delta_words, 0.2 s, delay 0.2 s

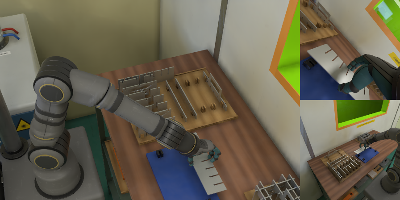R 151 954 665, 3 100 1, 95 -3 32, 50, tips 13 7 105, 18 68 106, 3 70 106. Base. Camera 1015, 0 72 69, 100 0 0

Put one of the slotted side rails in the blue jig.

R left 24 down 1 near 17 tipaway 4 tipright 13 close 15t502528495i499481496m500488498 B500500500
